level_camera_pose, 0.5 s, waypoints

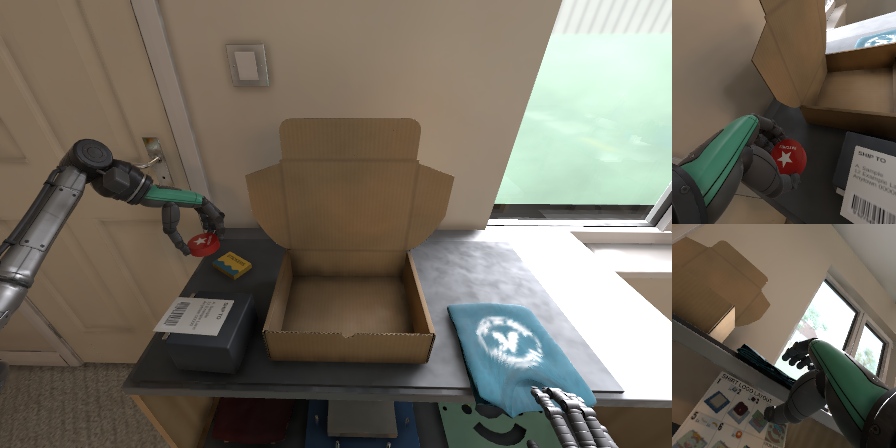R 303 494 198, 4 42 91, 3 -91 42, 76, tips 15 1 124, 21 92 125, 4 92 125, -12 93 122, -28 94 107. L -273 346 465, 18 98 -13, -72 4 -69, 50, tips 15 -14 124, 21 -80 126, 4 -79 125, -13 -72 122, -27 -74 109. Base. Camera 1301, 0 55 83, 100 1 0
R576624299504542591503409542076t500500500i500500500m500500500r500500500l500500500 L432587366518598487428504431050t500500500i500500500m500500500r500500500l500500500 B500500500

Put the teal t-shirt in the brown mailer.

R576624308504542591503409542076l500501500 L432587366518598487428504431035t503465491i499522496m500513497
